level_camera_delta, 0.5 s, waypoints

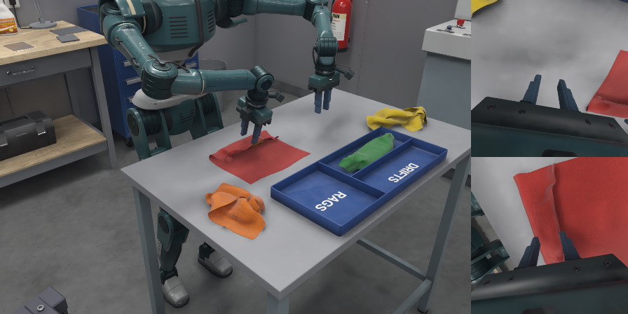R 34 618 1230, -15 97 18, 65 24 -72, 40. L 287 583 1364, 0 100 -1, -74 0 -67, 34. Base. Camera 665, -1 49 87, 100 2 0

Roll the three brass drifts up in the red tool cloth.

R496504509484500486497 L500500500 B500500500
